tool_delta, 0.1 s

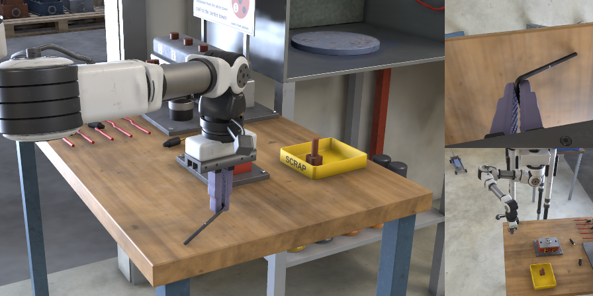R 0 482 1002, -2 100 -2, -81 -2 -59, 5. Base. Camera 528, 0 36 93, 100 -1 0

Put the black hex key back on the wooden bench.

R499494514503501500501
